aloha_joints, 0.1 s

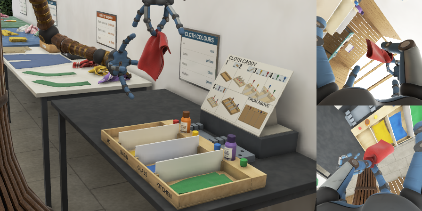R joints -63 87 85 95 -88 -95 102, 696 -44 1307, 0 0 -100, -70 -71 1, 0, tips 0 -4 175, 140 0 161, 1 16 178, -140 0 161. L joints 96 38 -131 112 -39 11 -23, 598 40 1135, 65 -76 -1, 76 65 0, 100, tips 0 60 179, 138 0 162, 0 -59 179, -138 0 161. Torso joints 596. Base. Camera 757 -1816 1521, -2 96 -29, 100 3 3
[1.669, 0.671, -2.284, 1.963, -0.685, 0.186, -0.401, 0.51, 0.000, 0.060, 0.179, 0.138, 0.000, 0.162, 0.000, -0.059, 0.179, -0.138, 0.000, 0.161, -1.094, 1.523, 1.483, 1.659, -1.532, -1.663, 1.789, 0.00, 0.000, -0.004, 0.175, 0.140, 0.000, 0.161, 0.001, 0.016, 0.178, -0.140, 0.000, 0.161, 0.596, 0.000, 0.000, 0.000]

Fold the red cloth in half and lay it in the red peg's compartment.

[1.679, 0.659, -2.289, 1.963, -0.690, 0.183, -0.411, 0.51, 0.000, 0.059, 0.179, 0.140, 0.000, 0.160, 0.000, -0.059, 0.179, -0.140, 0.000, 0.160, -1.093, 1.527, 1.484, 1.653, -1.536, -1.662, 1.863, 0.00, 0.000, 0.003, 0.170, 0.140, 0.000, 0.161, 0.000, 0.007, 0.173, -0.140, 0.000, 0.161, 0.596, 0.000, 0.000, 0.000]
